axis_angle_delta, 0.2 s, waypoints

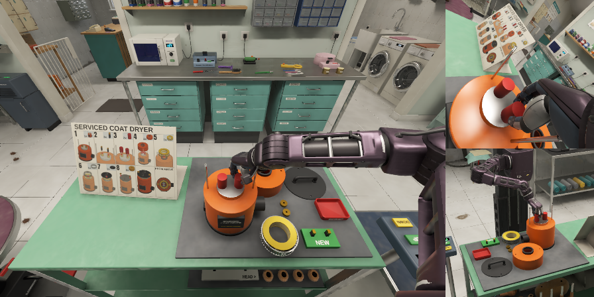R 485 -89 215, 0 0 -100, 86 51 0, 22, tips 13 22 104, 20 56 106, 5 57 105, -8 34 52, -17 33 47. Base. Camera 136 -9 653, 75 -6 -66, -8 -100 0

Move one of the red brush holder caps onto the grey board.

position: 0.1 0.0 2.2; rotation: 0.28 -0.95 0.16 0.2; gripper: 0.7; thumb: 0.2 2.3 -0.8; index: -0.2 -1.4 -0.5; middle: -0.1 -1.2 -0.5; ring: 0.0 0.0 -0.2; little: 0.0 0.0 -0.1
base: 0.0 0.0 0.0
